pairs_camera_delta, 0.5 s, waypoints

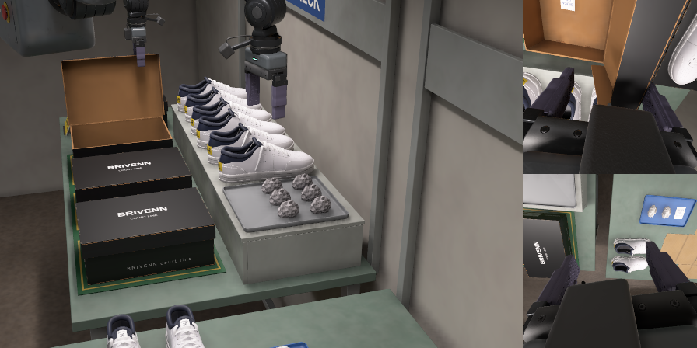R 9 -148 1485, 0 91 41, 52 35 -78, 94. L -442 -418 2483, -1 90 44, -28 -43 86, 94. Base. Camera 1004, 0 -91 -42

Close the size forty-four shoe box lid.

R: position x=-1 y=+0 z=+0 | L: position x=+29 y=+67 z=-80 rotation rx=+14.9 ry=-1.4 rz=+3.7 grip=-1 | base forward=+0 left=+0 turn_left=+0.0
